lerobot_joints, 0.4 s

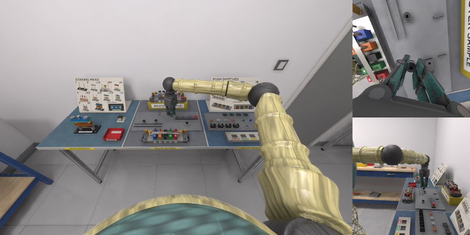R joints 94 34 82 93 -88 -84 10, 803 -89 115, 2 0 -100, 75 -66 1, 19. Torso joints 679. Head -10 42. Camera 133 -15 677, 73 -12 -67, -17 -99 0
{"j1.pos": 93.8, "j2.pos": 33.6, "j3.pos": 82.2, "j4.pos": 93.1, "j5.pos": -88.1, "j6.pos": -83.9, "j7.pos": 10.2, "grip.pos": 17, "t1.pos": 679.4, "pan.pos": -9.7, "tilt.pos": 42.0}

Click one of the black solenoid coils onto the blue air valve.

{"j1.pos": 93.4, "j2.pos": 28.7, "j3.pos": 83.2, "j4.pos": 100.0, "j5.pos": -88.4, "j6.pos": -84.4, "j7.pos": -19.6, "grip.pos": 9, "t1.pos": 680.7, "pan.pos": -9.7, "tilt.pos": 42.0}
